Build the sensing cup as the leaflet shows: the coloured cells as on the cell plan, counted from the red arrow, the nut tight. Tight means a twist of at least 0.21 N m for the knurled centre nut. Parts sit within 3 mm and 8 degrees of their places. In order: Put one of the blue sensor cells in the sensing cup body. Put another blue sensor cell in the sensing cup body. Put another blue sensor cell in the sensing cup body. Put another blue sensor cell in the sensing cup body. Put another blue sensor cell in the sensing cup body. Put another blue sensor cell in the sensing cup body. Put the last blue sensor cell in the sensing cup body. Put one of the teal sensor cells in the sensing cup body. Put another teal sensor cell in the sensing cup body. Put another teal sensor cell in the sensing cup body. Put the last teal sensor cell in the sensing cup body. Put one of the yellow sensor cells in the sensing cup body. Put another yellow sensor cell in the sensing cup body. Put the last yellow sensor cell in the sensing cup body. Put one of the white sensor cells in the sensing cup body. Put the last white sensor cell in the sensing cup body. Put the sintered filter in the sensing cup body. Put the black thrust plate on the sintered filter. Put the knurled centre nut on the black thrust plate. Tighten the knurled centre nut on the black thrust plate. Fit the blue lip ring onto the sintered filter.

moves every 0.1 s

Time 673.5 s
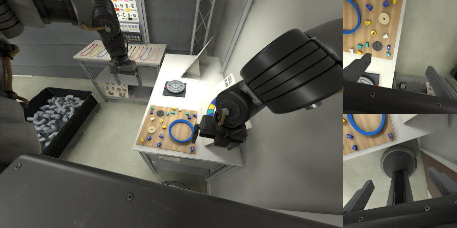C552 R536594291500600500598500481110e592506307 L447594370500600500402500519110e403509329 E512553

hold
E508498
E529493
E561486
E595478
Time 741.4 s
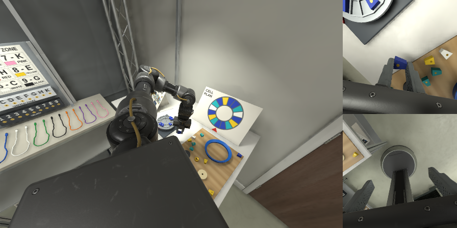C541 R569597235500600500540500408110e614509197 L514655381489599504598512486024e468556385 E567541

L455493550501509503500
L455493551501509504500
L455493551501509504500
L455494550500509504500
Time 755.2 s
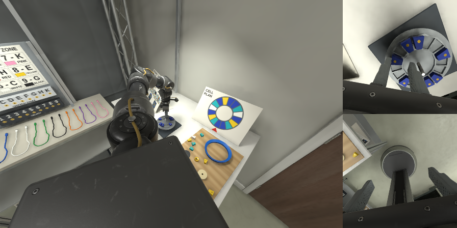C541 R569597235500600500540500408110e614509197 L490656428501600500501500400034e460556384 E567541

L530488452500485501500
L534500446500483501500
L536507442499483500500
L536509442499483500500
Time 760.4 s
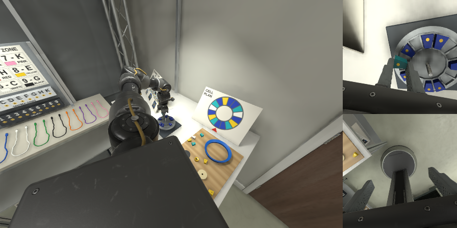C541 R569597235500600500540500408110e614510197 L482657431492598519536520409024e451556381 E567541

hold
L500503499
L501508499
L502512499
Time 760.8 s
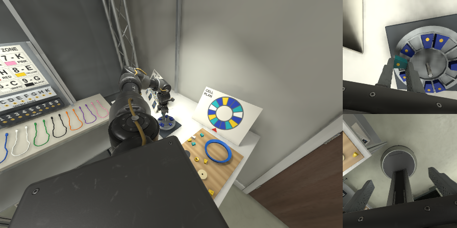C541 R569597235500600500540500408110e614510197 L482658431493598519536520409024e452556382 E567541

L501511499
L501507498
L501504496
L502502495497500498500
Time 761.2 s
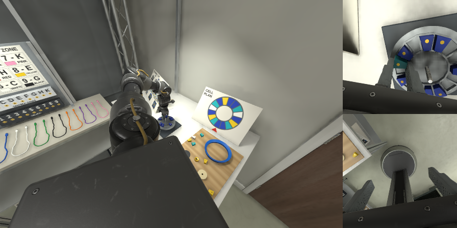C541 R569597235500600500540500408110e614510197 L483662431492598519536520409024e454557382 E567541

L501502497491500497500
L500502499487500495500
L500503500486500495500
L501503500489500496500
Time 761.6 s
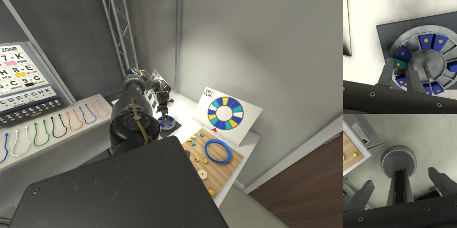C541 R569597235500600500540500408110e614510197 L483663430498600505537506407024e457559383 E567541

L501502500494500498500
hold
hold
hold
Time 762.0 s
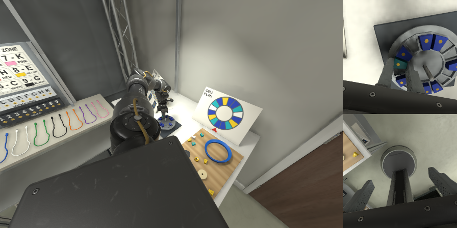C541 R569597235500600500540500408110e614510197 L483663431500600500537500407024e460560384 E567541

L500500499500500500510
L500500499500500500506
hold
L500500500
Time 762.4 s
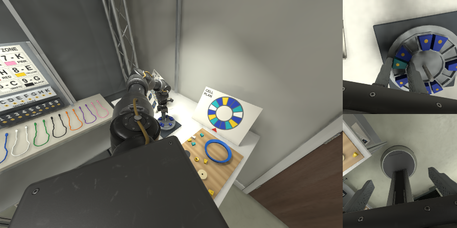C541 R569597235500600500540500408110e614510197 L483664430500600500537500407030e460560383 E567541

hold
hold
L500498500
L500490500
L503480498500500500504
